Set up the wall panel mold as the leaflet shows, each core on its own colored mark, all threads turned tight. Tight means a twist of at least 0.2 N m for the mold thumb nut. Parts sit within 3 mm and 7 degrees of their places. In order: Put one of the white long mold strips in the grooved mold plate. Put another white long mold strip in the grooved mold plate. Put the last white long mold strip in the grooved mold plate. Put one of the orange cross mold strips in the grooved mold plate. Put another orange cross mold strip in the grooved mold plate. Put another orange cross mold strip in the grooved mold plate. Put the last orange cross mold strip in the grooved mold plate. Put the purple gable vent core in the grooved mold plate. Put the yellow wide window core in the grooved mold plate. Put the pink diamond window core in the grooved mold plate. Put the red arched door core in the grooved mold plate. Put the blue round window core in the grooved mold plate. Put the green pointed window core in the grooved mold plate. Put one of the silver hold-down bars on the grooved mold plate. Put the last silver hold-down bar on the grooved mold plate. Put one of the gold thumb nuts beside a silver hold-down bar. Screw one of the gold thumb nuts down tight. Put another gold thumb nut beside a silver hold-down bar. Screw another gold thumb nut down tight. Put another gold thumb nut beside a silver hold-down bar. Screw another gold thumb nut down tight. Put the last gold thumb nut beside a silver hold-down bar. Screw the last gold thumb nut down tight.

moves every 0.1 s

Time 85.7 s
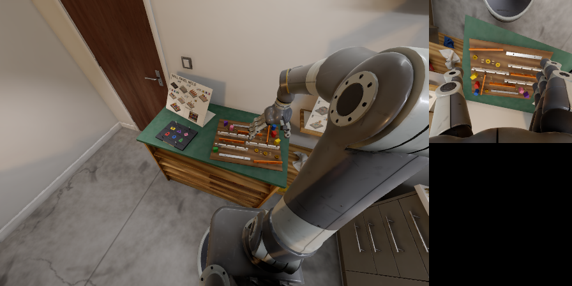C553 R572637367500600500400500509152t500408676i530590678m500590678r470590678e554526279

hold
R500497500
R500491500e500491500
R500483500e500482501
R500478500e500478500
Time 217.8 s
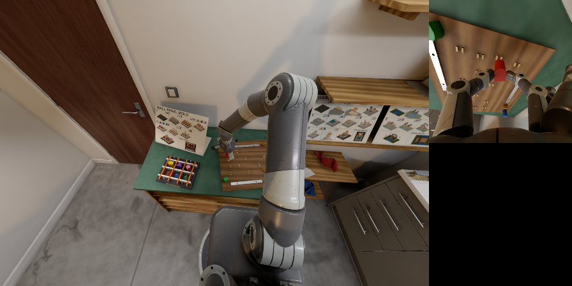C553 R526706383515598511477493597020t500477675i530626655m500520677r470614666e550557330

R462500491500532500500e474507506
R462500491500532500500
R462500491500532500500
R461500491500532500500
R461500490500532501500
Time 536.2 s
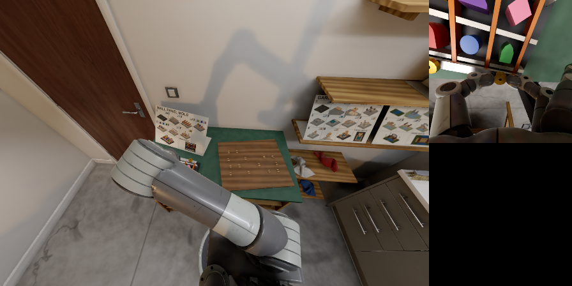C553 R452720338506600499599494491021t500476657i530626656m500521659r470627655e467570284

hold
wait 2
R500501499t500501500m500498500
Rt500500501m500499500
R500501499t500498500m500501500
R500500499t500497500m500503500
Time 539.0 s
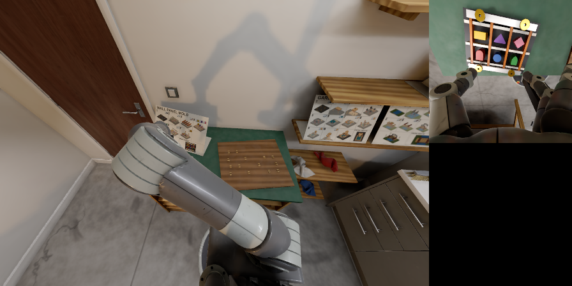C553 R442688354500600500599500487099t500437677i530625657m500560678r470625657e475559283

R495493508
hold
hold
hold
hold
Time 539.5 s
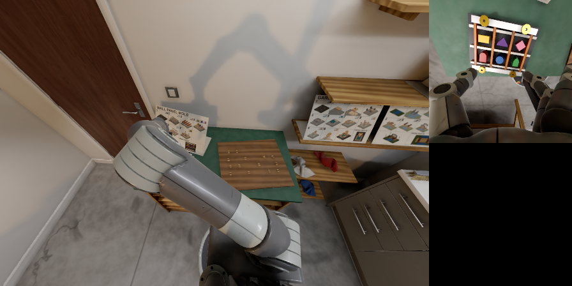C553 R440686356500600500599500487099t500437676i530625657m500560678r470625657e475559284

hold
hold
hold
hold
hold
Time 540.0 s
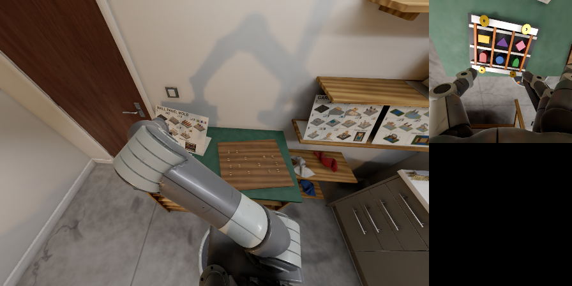C553 R440686356500600500599500487099t500437676i530625657m500560678r470625657e475559284

done
